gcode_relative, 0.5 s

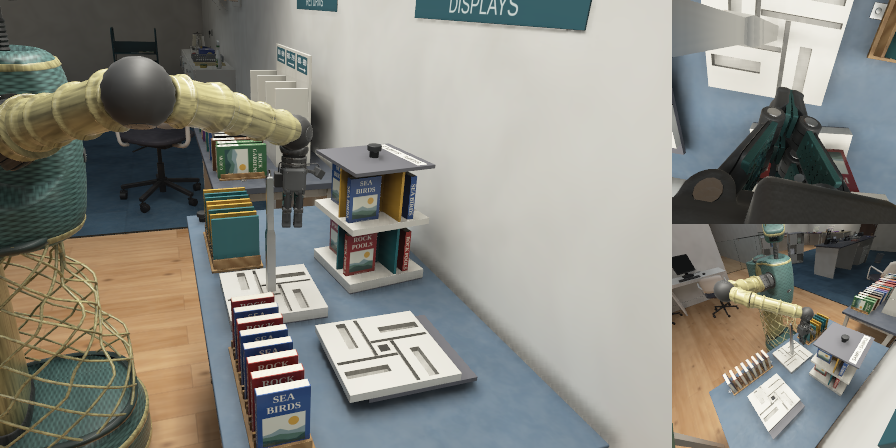R 681 -388 204, -5 -5 -100, 23 97 -6, 0. Base. Camera 275 -1562 725, 38 84 -39, 92 -40 4

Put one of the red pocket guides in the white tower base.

G91 G1 X-2.8 Y11.4 Z-20.7 A-0.3 B-0.1 C5.6 S0.0
